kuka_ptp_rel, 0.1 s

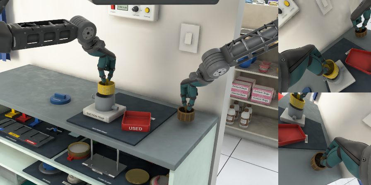R joints -40 63 -37 127 -36 -46 88, 188 -257 939, 1 0 -100, 100 9 1, 2, tips 15 35 124, 16 58 126, 6 45 63, -10 43 56. L joints 20 39 -68 119 22 -55 18, 332 12 1017, 0 0 -100, -57 82 0, 2, tips 15 -35 124, 16 -59 125, 7 -45 63, -10 -43 55. Torso joints 614. Base. Camera -750 298 1422, 86 -33 -38, -34 -94 4

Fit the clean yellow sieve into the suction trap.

R: GRIP(0.0)
L: PTP_REL {A1 -0.14, A2 0.15, A3 -0.02, A4 0.02, A5 -0.10, A6 0.17, A7 0.01}
L: GRIP(0.0)
